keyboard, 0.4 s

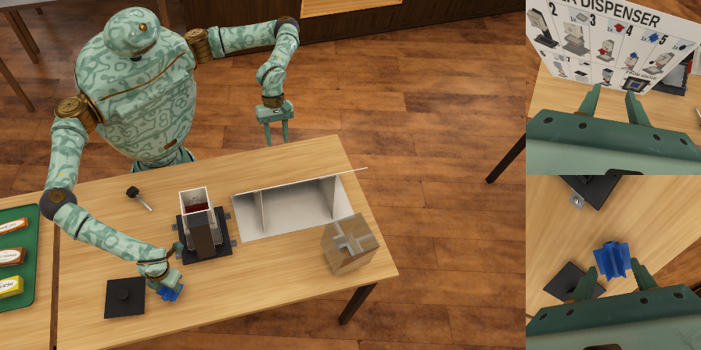R -287 1235 403, 1 100 0, 92 -1 -38, 60. L 54 1037 817, 12 88 -45, -97 1 -24, 45. Base. Camera 2109, 1 84 55, 100 -1 0

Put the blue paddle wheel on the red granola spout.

R> f17
